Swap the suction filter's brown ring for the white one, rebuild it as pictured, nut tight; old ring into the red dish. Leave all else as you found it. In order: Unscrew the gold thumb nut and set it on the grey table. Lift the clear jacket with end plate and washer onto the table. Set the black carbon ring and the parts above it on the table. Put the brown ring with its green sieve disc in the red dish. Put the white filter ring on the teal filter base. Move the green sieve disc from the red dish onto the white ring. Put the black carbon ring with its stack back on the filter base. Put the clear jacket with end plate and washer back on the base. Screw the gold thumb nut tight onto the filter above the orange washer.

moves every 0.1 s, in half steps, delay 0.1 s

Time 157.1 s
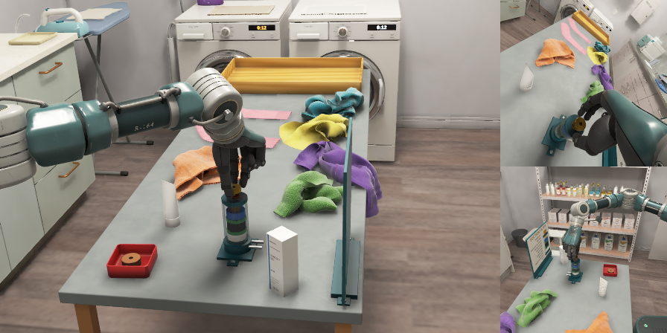C524 R491624506499600500523500597032t515524624i524570625m506570625r490540566l478539559e420574436

R498500504500388500500
R498498504500388498500e558502624
R496498502500402500500
R496496502498426500500
R496498500496456500500
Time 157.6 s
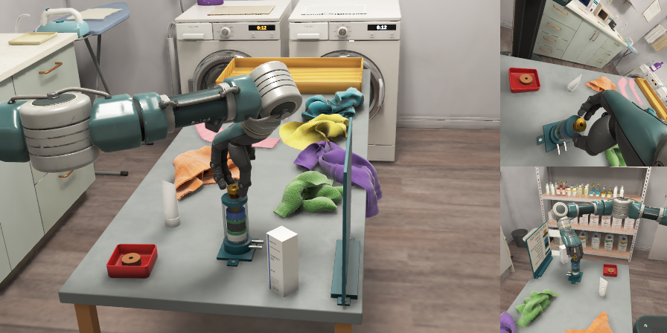C524 R491624506500600501434499575032t515524624i524570625m506570625r490540566l478539559e434577462

hold
R498498498498496500500
hold
hold
Ri500499500
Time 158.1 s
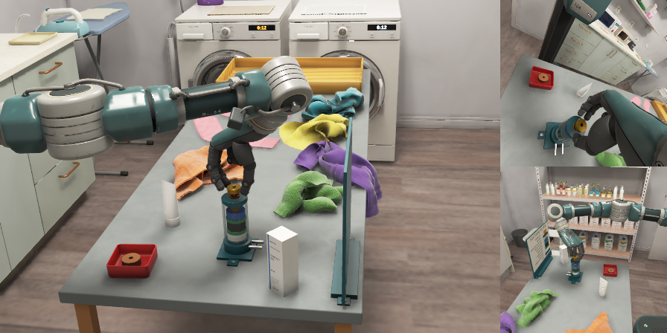C524 R491624506499600501421499561032t515524624i524570625m506570625r490540566l478539559e436578469

R496498504498504498500t500506500i500493500m500494500
R496500504498510498500t500511500i500489500m500489500
R498500502500524498500t500504499i500498499m500498499
R498500500500544500500t501509497i499496498m500497498r500500498l501500498
R498500500500574500500t502515495i498494497m500495497r500500497e472498415
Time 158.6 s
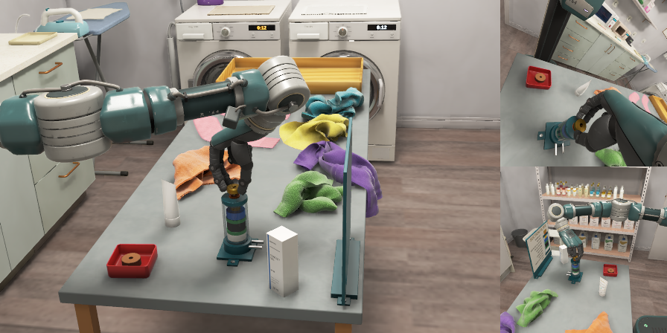C524 R491624506500600500426500567020t515529624i524564626m506564626r490540566l478539559e435578466

R498498500500600500500t502515496i499492498m500493498r500500497l501500497
R496498500500612498500i499492498r500500497
R496498502500614498500r500500497l501500498e437482396
R498498502502610498500m500493497r500500497l500500498
R498498502502606498500t503513496r500500497l500500498e450452443
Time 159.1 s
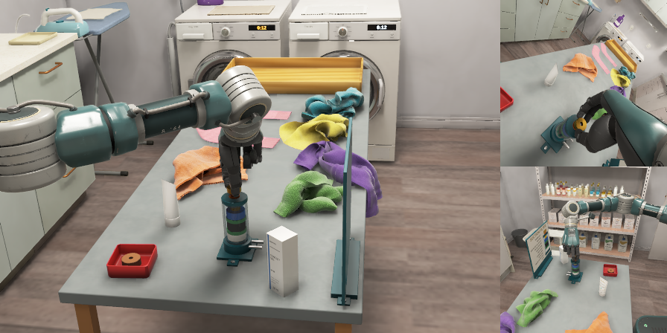C524 R491624506500600499500501600018t514532623i524564625m506564625r490540562l479539556e424576441

R498498502502596498500
R498498504500584498500r500501497l500501498e470438485
R498498504500578500500
R500498504500576500500e489432518
R500498502500576500500r499501499l500501499e497452520
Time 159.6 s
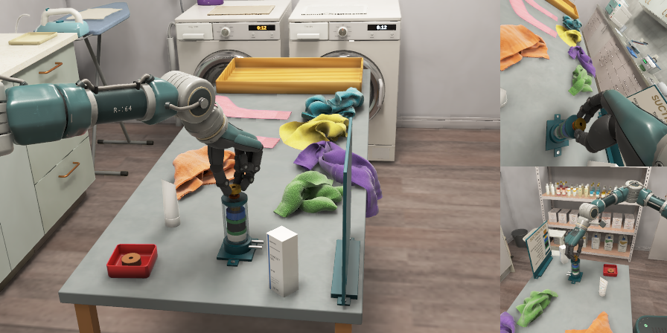C524 R490624506500600499573500569018t515531624i524564625m506563624r490541558l479540553e414562433

R498498502500576500500e508488514
R500498502500584500500
R500498502500594498500t503514496m499495498r500501499l500501499
R500498504498604498500
R500498502500612500500
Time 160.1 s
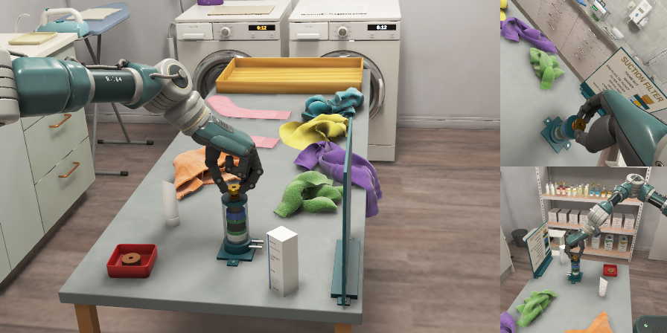C524 R490624506500600500600500504018t515531624i524564625m506563624r490542556l478542551e417554440

R500498502500616500500
R500498502500616500500e545496599
R500498502498616500500
R500498502498618500500e539516599
R500498500500618502500
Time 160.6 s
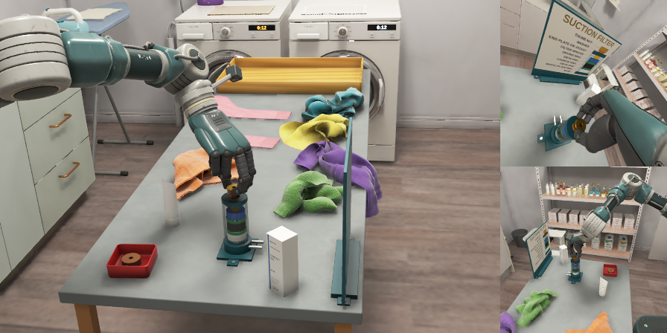C524 R491624506501600500557500418018t515530624i524563625m505562624r490542556l478542551e428552462

R498498500500616502500
R498498500500616502500e528548577
R498498500500616500500
R498498500500606500500e514536570
R496500500500580502500e504514566
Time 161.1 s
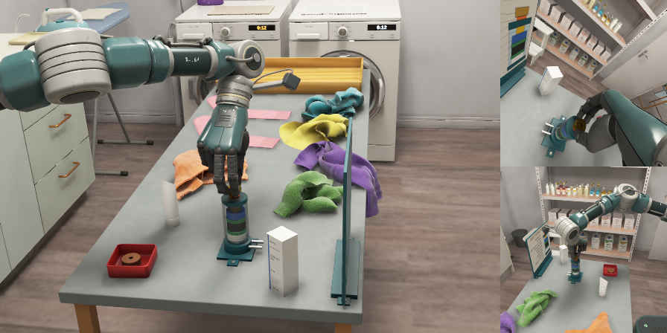C524 R491624506501600499460500409018t514530624i524563625m505562624r490542556l478542551e436562482

R498496502500550500500e501504548
R498496502502524500500
hold
hold
R496498502500496500500t502512497i499494499m500497499r500501500
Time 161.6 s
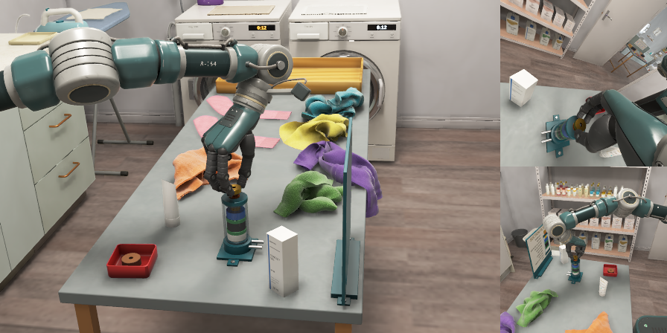C524 R491624506500600500426500432017t514531624i524564625m505563624r490542556l478542551e436563491

R496500502500492500500t501504499i499498500m500499500
R496498502500486500500t500499500i500501500m500501500r500499500
R496500502500480500500t500499500m500501500r500499500
R498500502500466500500t500499500i500502500m500502500e492478498
R498500502500448500500t500498500i500502500m500503500
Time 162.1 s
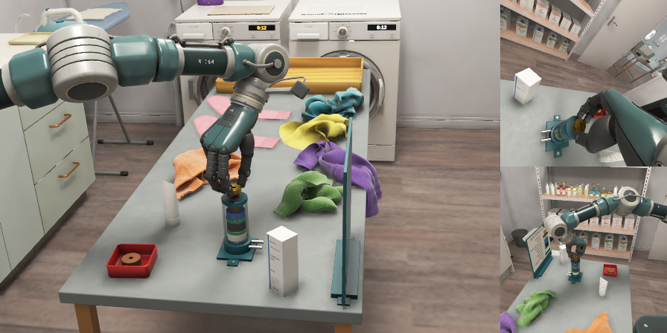C524 R491624506500600499433500426021t515529624i524565625m505564624r490542556l478542551e436562490

R498498502500422500500t500496500i500504500m500504500
R498498500502400500500i500503500m500503500e484460442
R496498500502390500500m500502500r500498502l500499501e484474420
R498498502500388500500t500498500i500501500m501502501r500499506l501498505
R498498502500388498500r500499505l500498504
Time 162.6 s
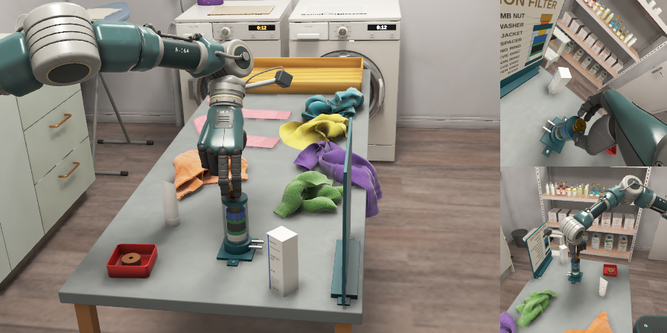C524 R491624506500600500499500400029t515525624i524569625m505568624r490541556l478542551e432552478

R498496504500388498500i500501500l501499506
R498498502500390500500m500501500r500500502l501499504e465486409
R498500500500390500500r500500502
R498500500500388500500r500500502l500500502e459510405
R498500500500390500500r500500502l500500501
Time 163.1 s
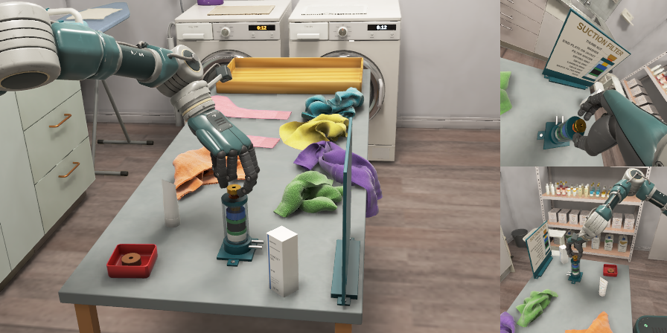C524 R491624506500600500583500445032t514523624i524570625m506570625r490540563l479539558e423548456

R498498500500396500500r500500502e462528419
R498500500500402500500r500500502
R500500500502410500500
R500500498502418500500
R500500498502422500500
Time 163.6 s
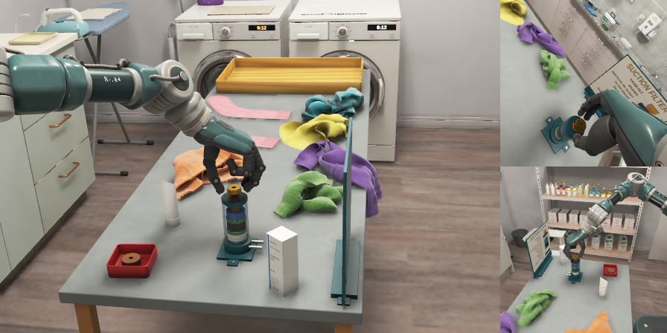C524 R490624506500600499595500532032t514523624i524570625m506570625r490540566l479539559e415555437

R500500500500424500500
R500502500500424500500
R498500500500422500500
R498500500500414500500
R498500502500404500500
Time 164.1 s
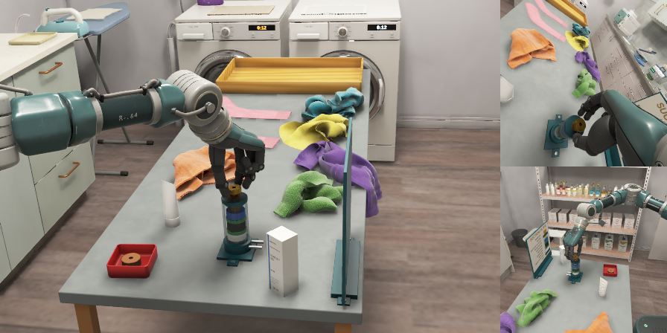C524 R491624506500600500553500585032t514523624i524570625m506570625r490540566l479539559e416568433

R498500502500394500500e554536566
R498500502500390500500
R498498504500388500500
R498500502498388500500e558508626
R498498502498402500500
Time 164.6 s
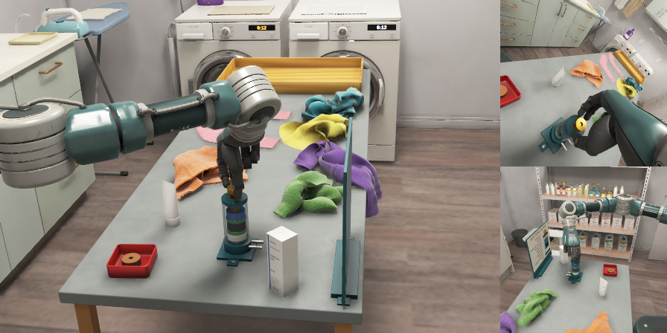C524 R491624506500600501465499594032t514523624i524570625m506570625r490540566l479539559e429578450

R496496502498426500500
R496498500498456500500
hold
hold
R496498502498500498500
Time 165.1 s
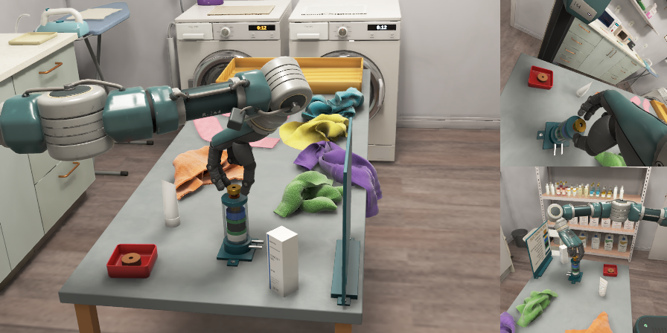C524 R491624506500600501421499561032t514523624i524570625m506570625r490540566l479539559e436578469

hold
R498498502
hold
hold
hold
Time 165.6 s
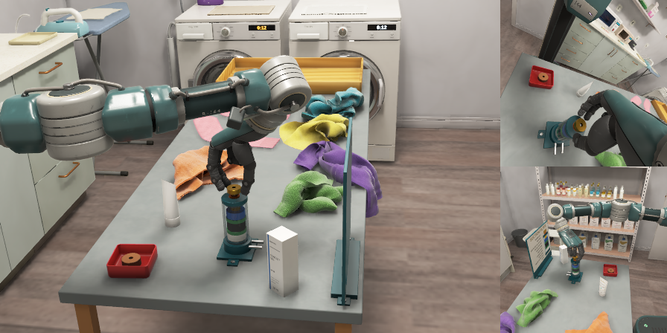C524 R491624506500600500421500561032t514523624i524570625m506570625r490540566l479539559e436578469

hold
R496500502
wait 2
R496500500i500499500
R496500500500504500500t501505500i500494500m500494500
R496500502500510500500t501511500i500489500m500489500
R496498502500524500500t501503500i500498500m500499500
R496500502498544500500t500506498i499498498m500498498r500500498l500500498e487498452
